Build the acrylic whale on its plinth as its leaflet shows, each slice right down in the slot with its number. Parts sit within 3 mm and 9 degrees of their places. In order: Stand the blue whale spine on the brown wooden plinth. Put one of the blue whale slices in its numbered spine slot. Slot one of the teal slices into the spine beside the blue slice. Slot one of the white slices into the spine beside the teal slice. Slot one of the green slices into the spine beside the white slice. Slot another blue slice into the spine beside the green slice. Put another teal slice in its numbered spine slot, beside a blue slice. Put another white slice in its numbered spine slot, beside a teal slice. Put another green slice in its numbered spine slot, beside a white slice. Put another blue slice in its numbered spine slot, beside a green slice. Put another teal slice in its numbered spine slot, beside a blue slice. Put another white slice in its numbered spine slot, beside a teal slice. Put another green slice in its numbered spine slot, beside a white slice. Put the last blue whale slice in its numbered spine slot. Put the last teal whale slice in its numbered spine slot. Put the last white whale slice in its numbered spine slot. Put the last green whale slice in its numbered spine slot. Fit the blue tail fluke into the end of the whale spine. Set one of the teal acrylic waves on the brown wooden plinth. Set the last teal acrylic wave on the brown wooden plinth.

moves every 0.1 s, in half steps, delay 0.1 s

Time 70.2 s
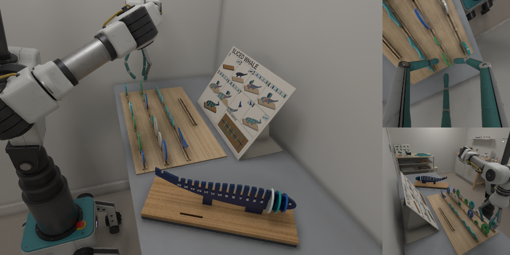C536 R448614513500600500425500567046t500471699i525515700m474515700e462539424

hold
hold
R498500498
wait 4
R498508500t500504500i496497500m504498500
R498518500
R498526500t500504500i496497500m504498500
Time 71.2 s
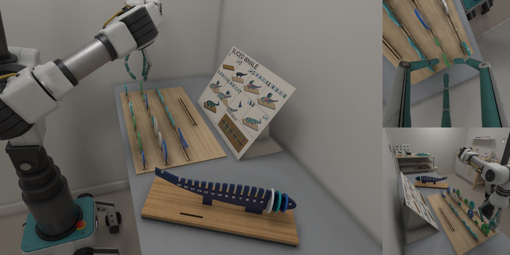C536 R448616512500600500425500567039t500474699i522513700m477513699e463539424

R498526500t500504500i496498500m504498500
R498522500i496498500m504498500
R498516500t500504500i496498500m504498500
Rt500504500i496498500m504498500
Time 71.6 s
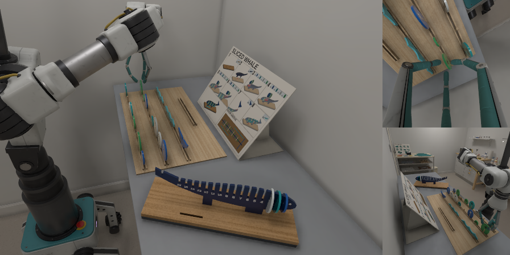C536 R448619512500600500425500567029t500479699i518510699m482511699e463541424

Rt500504500i496498500m504497500
R498500500t500504500i496498500m504497500
Rt500504500i496498500m504497500
Rt500504500i496498500m504498500
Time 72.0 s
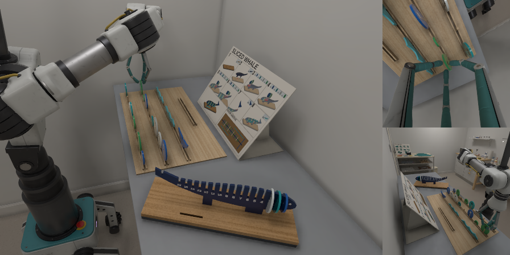C536 R448620512500600500425500567017t500484699i513507699m487507699e464541425

Rt500504500i496498500m504498500
Rt500504500i496497500m504498500
Rt500504500i496497500m504498500
Rt500504501i499500500m504498500
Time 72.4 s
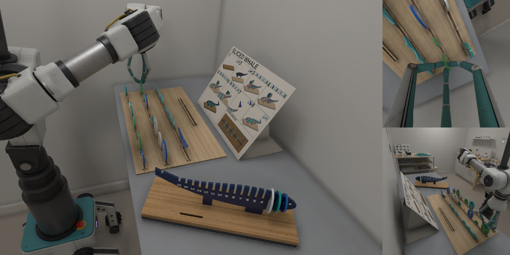C536 R448620512500600500425500567008t500489699i509505700m491505700e464541425

Rt500504501m501500500
Rt500501500i497498499m502499499
Rt500504498i489493496m508496497
R498496500t500509496i483489493m514493494
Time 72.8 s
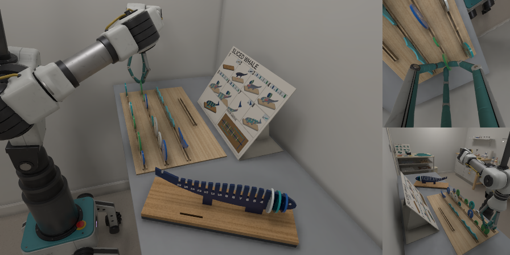C536 R448620512500600500425500567006t500491700i509506700m492504700e464541425

R498480500t500512495i481489492m517492493
R498460500t500511495m514495494
R498426500m514496495
R500396498i483489492m514497495
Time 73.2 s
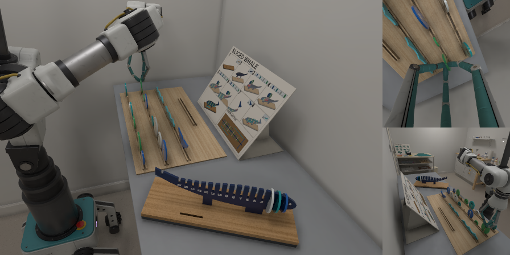C536 R448616512500600500425500567001t500494698i508505700m495501698e463539424

R502370492
R506358482
R518362464
R531376446500502500500
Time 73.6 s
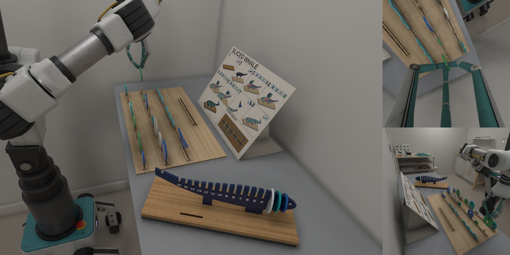C536 R449596511500600500425500567001t500494698i508505700m495501698e460531422

R547404423500504500500t500509497i483488492m515498495
R557432403500506502500
R568460385500506502500
R576480375500508502500
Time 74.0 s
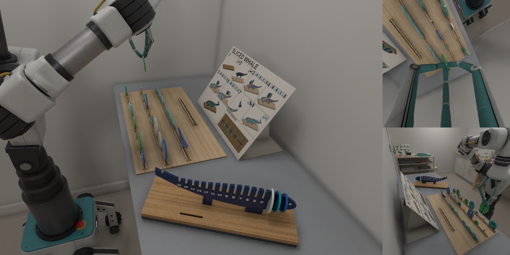C536 R457584498500600501427499568001t500494698i508505700m495501698e464525409

R578490369500510502500i483487492m515499495
R580496369498512502500
R580498367498512502500
R580500369498514502500t500509496i482490492m514493494
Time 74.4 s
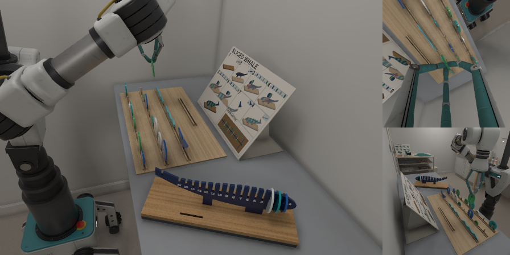C536 R468583481499600501430498572001t500494698i509504700m495502698e471525394

R580500369498514502500
R578500369498514502500
R578498369498512502500e514514378
R578498369498512502500
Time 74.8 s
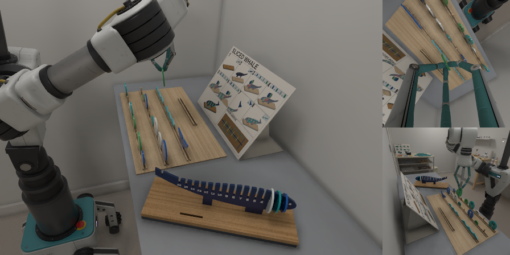C536 R482583458498600501436498577001t500493698i508505700m495501698e477528370

R580498369498514500500
R580498369498514500500
R580500369500514502500
R578498369500512502500
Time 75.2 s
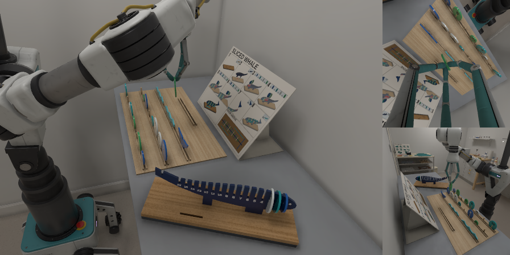C536 R494583439497600501442497581001t500493698i508505700m495501698e477530353

R578498369500514502500
R580498369498514502500
R580498369498514502500
R580498369498514500500e481522424
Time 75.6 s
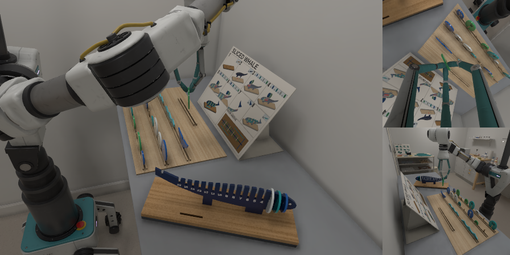C536 R507583419496600502448496585001t500493698i508505700m495501698e475535339

R578498369498512500500e479518430
R578496369498512500500
R578498369498512502500
R580498369498514502500
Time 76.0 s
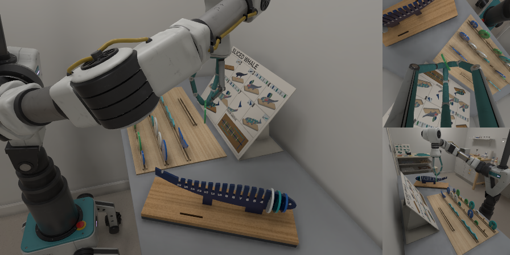C536 R519583399495600502453496588001t500493698i508505700m495501698e472537329

R580500369498514502500
R578498369498514500500
R578498369498512500500
R578498369498510500500
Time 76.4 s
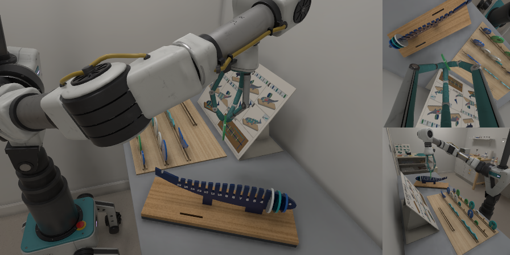C536 R530583381494600502459496591001t500493698i508505700m495501698e471540324

R578498369498508500500i483489492m515495494
R578502369498506500500
R576506375
R570514385498504498500
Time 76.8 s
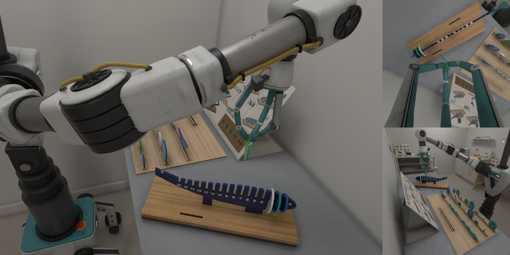C536 R544584359493600502463495593001t500493698i508504700m495501698e471542323

R555522407
R539528431
R523526456
R510520476
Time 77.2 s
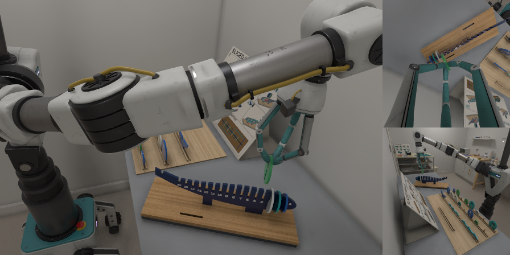C536 R552588346493600502464496593001t500493698i508504700m495501698e473543325

hold
hold
hold
hold
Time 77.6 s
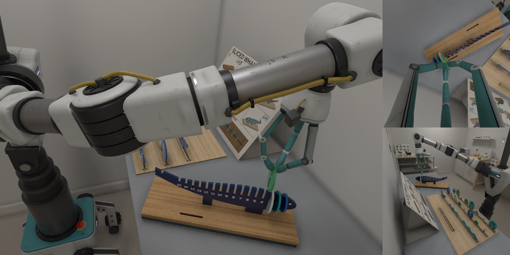C536 R552589345494600501464497593001t500493698i508504700m495501698e473544324

hold
hold
R496498504
R494496506
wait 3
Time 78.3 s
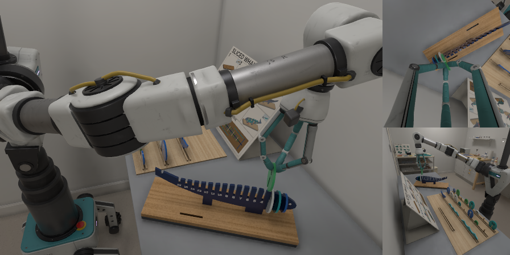C536 R552589345494600501464497593001t500493698i508504700m495501698e473544324

hold
R498504504502498504500
R500512504502496508500
R500524506502496510500
R498532504
R496538502
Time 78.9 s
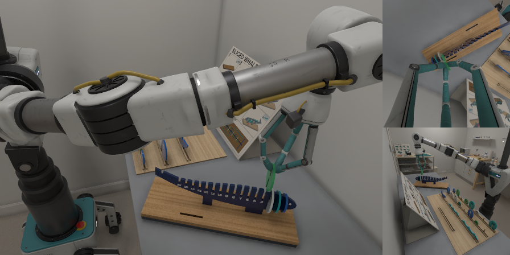C536 R552592346490600502463494593001t500493698i508504700m495501698e475545327

R496542502
R496542502
R496540502
R496532500e502514492
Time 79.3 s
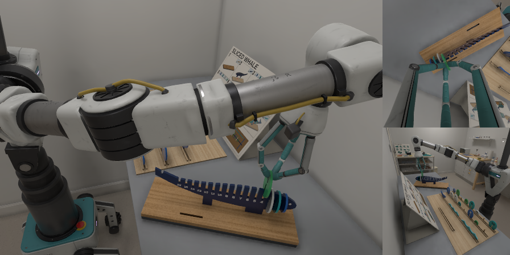C536 R552598346489599502463494593001t500493698i508504700m495501698e475549325

R496522502t500509497i483488492m515496494
hold
R496504502
hold
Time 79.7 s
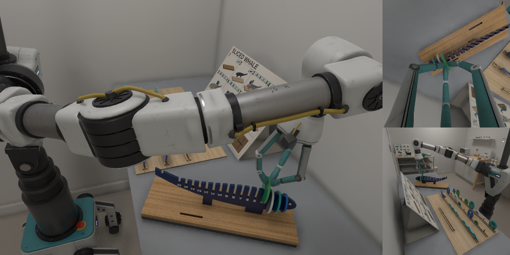C536 R552602346489599502463494593001t500493698i509504700m495501698e474549324

hold
hold
hold
R496506502
R496514502500502498500
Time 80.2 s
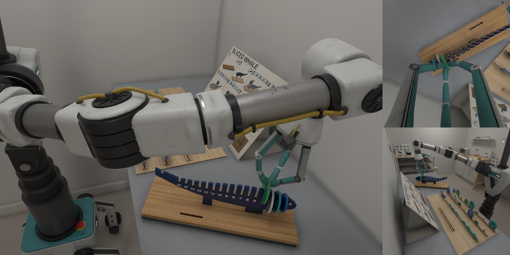C536 R552603346489599502463494593001t500493698i509504700m495501698e474549323

R496522500500504498500
R496524500502504498500
R496520500
R496514502
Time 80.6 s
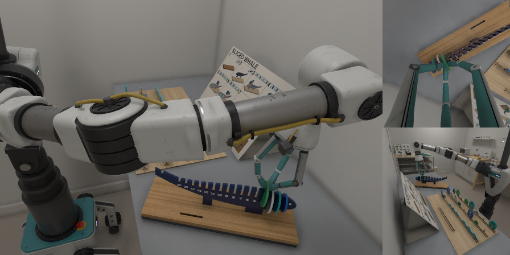C536 R552606346490599503464494593001t500493698i509504700m495501698e474551321

R496508502500502500500
hold
hold
hold
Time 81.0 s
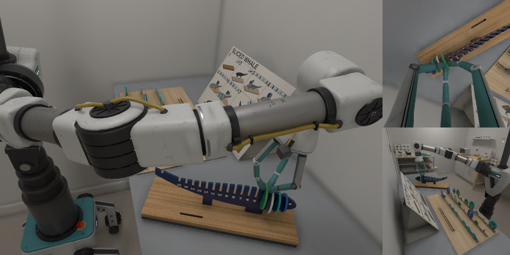C536 R552608346490599503465494593001t500493698i509504700m495501698e474552321

Rt500507497i487492494m511497495
R496494502t500502499i495497498m504499498
R496490502t500499500i501500500m499500500
R496484502t500499500i501501500m499501500
R496482502t500498500i501501500m498501500
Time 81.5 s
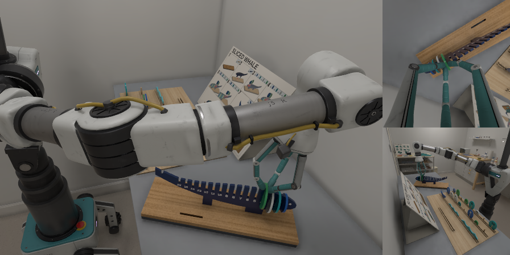C536 R552607346490599503465494594003t500492698i510505700m495501698e474552321

R496484502t500498500i501501500m498502500
R496488502t500495500i504502499m495504500
Rt500495501i503502500m495504501
Ri502501500m496504501
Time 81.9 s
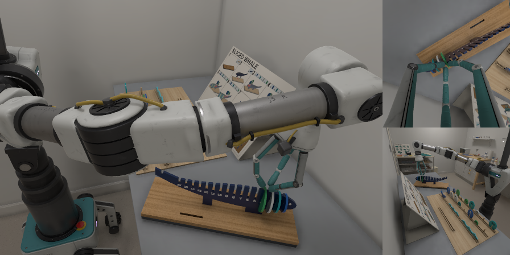C536 R552605346490599503465494594012t500488698i513507700m490504698e474551322

hold
Rm499502501
hold
R496494502t500497500i502502499m497502500
R494484502t500491501i507505500m492504500
R488470506t500486501i511507500m488507500
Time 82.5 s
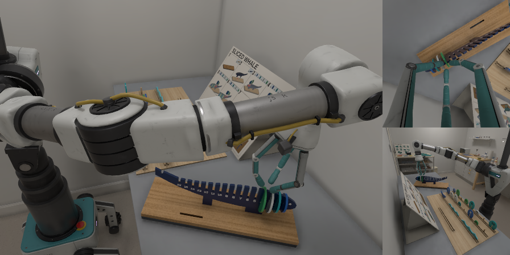C536 R552605346490599503465494594021t500483699i515508699m486508700e474551322

R470460522500498498500t500489500
R447458541500494498500
R419464563500488496500
R397474579500482496500
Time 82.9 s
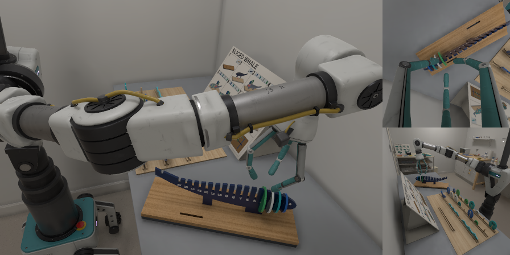C536 R550601348491600503464494593045t500471699i525514700m475515700e472549320

R383484592500476496500e461502445
R375492598502472496500e467504454
R371494600502470496500e471502462
R371496600502470496500
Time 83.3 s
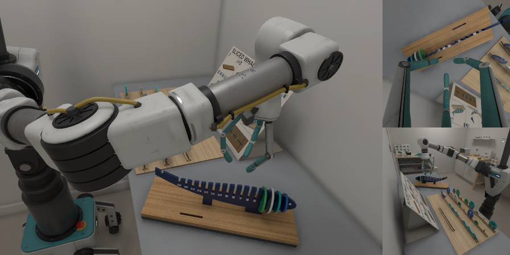C536 R532598362494600502453496588046t500470699i525515700m475515700e465548310

R371496600502470496500
R371498600500470496500
R371498602500470496500
R373500602500470496500
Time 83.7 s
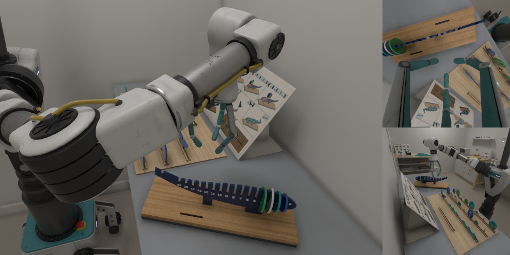C536 R513598377497600501439497579046t500470699i525515700m475515700e463548308

R375508600500472496500e508490514
R377520596500474496500e510486518
R391542585500480498500
R409562569500486498500
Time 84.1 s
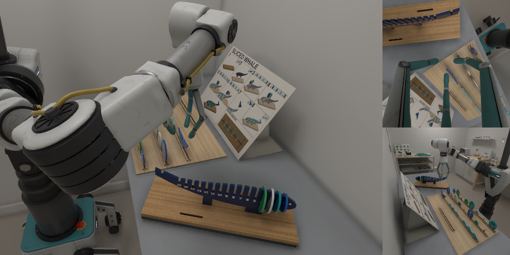C536 R497599390499600500430500571046t500470699i525515700m475515700e464546310

R435572547
R460570529
R478554516
R488536508
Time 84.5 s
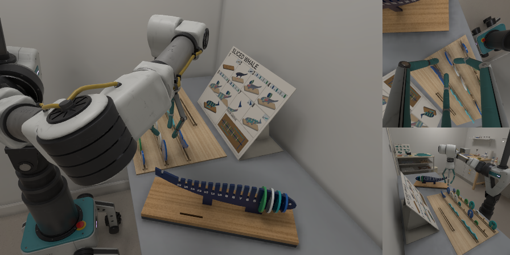C536 R486610399500600499425501567046t500470699i525515700m475515700e467548313

hold
hold
hold
hold
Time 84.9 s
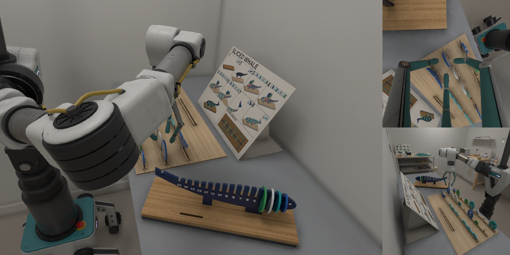C536 R485614400500600500425500567046t500470699i525515700m475515700e467549313

R498498502
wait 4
R500498500
hold
hold
R498498502
hold
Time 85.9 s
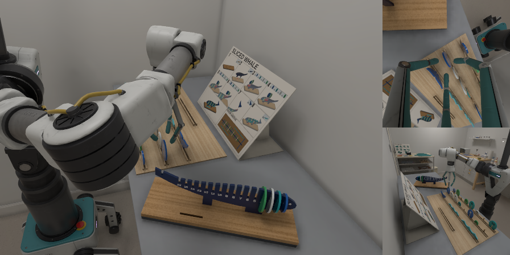C536 R485614400500600500425500567046t500470699i525515700m475515700e467549313

hold
R496508502t500505500i495497500m505497500
R496518502
R496524502t500505500i495497500m505497500
R496526502t500505500i495497500m505497500
R496520502i495497500m505497500
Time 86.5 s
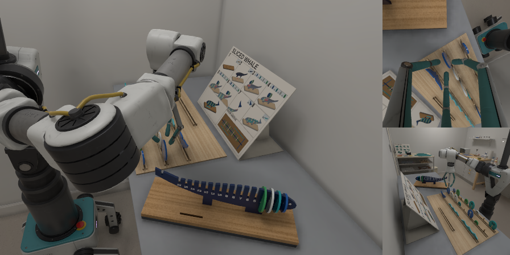C536 R485616400500600500425500567034t500476699i520511700m480512700e468550313

R496514502t500505500i495497500m505497500
R498508502t500504500i495497500m505497500
Rt500505500i495497500m505497500
Rt500504500i495497500m505497500
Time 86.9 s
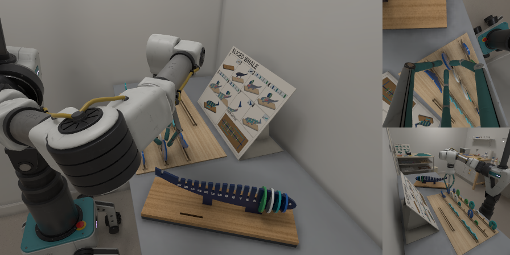C536 R485619400500600500425500566019t500482699i513508700m487508700e468551313

Rt500504500i495497500m505497500
Rt500504500i495497500m505497500
Rt500504500i495497500m505497500
Rt500505500i499500499m501500499
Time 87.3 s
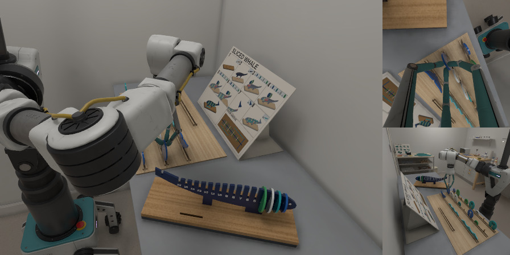C536 R485619400500600500425500567008t500488699i509505701m492504700e468551313

Rt500505500m500501499
Rt500505500
Rt500502499i494496498m505497498
Rt500505497i487492495m511494496
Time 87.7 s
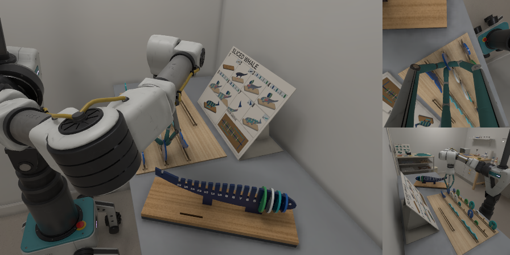C536 R485619400500600500425500567006t500492700i509506700m492504699e468551313

Rt500510495i481488492m517491493
R496494502t500512495i481488492m515494494
R496480502t500511496m514496495
R498458502i483489492
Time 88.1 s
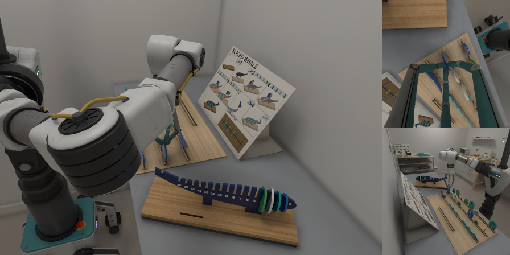C536 R485619400500600500425500567001t500493698i508505700m495501698e468551313

R498424500e490474498
R500392500i483488492m515496494e488460504
R504368494500500500500e484452504
R514356488
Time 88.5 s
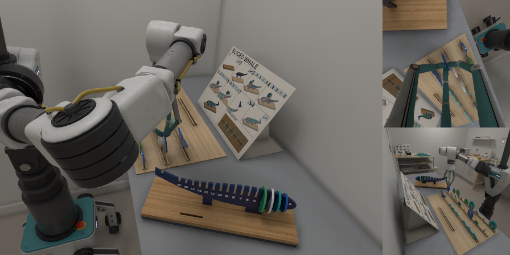C536 R485606399500600500425500567001t500493698i508505700m495501698e467546314

R528362474500506502500m515498494
R547376459500510502500
R569404439500518502500
R587434423500524502500i484487492m515498495
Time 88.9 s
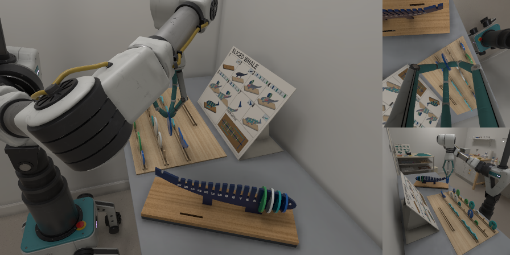C536 R491587394499600501428499570001t500494698i508505700m495501698e464541314

R601462411500528504500
R611482404500530504500e488510480
R615492402498532504500e486496486
R617496398498532502500e490490494
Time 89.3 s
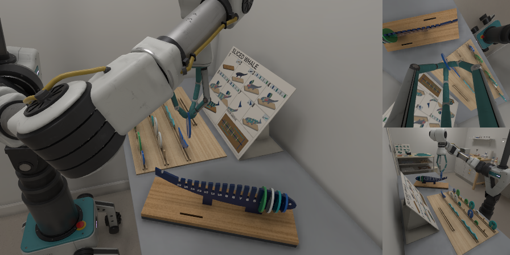C536 R508582381496600502439497579001t500494698i509505700m496502698e463541311

R615496398498532502500i482490492m514493494
R617498398498532502500
R617500398498532502500
R617502400498530502500
